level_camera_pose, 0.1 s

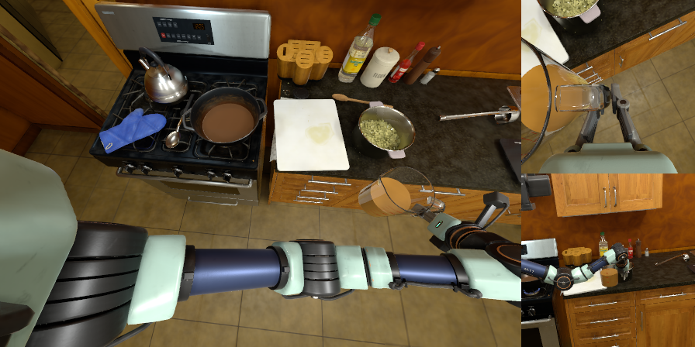R 449 485 82, 24 81 54, 88 6 -47, 10. Base. Head 96 68. Camera 680, 0 93 37, 100 0 0
R612621270524581554588506453010 B500500500 E500500

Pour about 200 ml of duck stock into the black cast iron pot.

R608618283520580556590508458000
